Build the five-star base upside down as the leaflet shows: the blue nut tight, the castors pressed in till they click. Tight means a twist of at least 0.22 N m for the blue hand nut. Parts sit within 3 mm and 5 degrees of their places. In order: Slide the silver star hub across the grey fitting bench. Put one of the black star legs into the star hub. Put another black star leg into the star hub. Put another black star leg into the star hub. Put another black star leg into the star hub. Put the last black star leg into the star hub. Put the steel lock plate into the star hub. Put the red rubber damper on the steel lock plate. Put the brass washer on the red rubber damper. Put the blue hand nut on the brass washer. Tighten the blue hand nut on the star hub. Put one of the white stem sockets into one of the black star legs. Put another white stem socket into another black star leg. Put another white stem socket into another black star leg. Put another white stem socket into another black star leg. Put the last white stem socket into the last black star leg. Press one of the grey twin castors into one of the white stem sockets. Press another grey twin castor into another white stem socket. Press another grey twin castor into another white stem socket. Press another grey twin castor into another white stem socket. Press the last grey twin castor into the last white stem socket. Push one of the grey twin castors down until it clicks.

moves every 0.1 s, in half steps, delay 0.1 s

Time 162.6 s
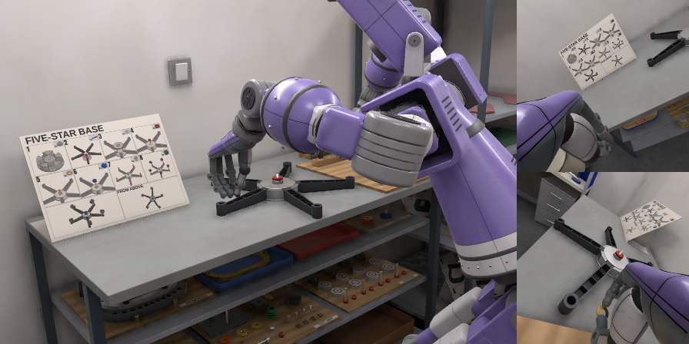C517 R564630688501600500407500462007t518531607i518561608m506545564r490542557e606523663 L485595517500600500575500434000t514459623i522450625m504450625r487449622e546556440

R400500464501510503500e468504497
R400500464499512502500e468508499
R397500465499512502500e461512499
R397500465499510502500t500503497i500496499e456514496
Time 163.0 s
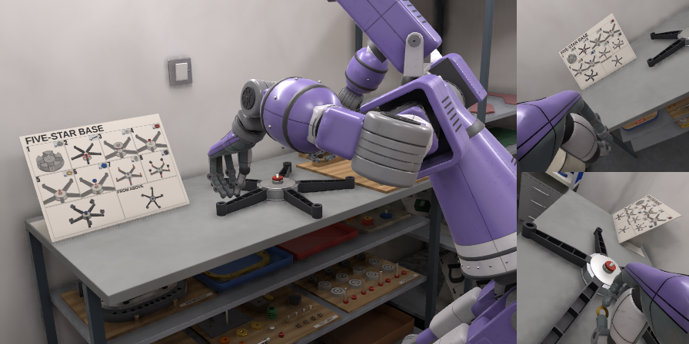C517 R542630680501600500405501469007t518531607i518561608m506545564r490542557e598524662 L485594517500600500575500434000t514459623i522450625m504450625r487449622e546556440

R401500467501510503500e450514494
R405500468502510501500e456518496
R413500470502510501500e468526504
R426502475499508502500t500503500i501495498e477528508
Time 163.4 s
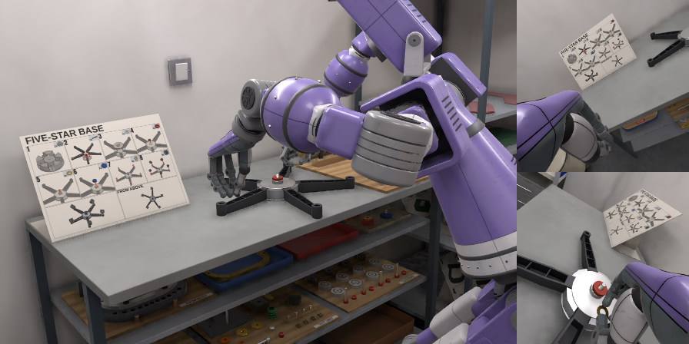C517 R521630673501600500403501477004t518533605i518560608m506545564r490542557e588526661 L485594517500600500575500434000t514459623i522450625m504450625r487449622e546555440

R442504482499506502500e483526508
R467512490t500500502i500499501m500499510r500498509
R486512496t499503501i500497501
Ri500497501
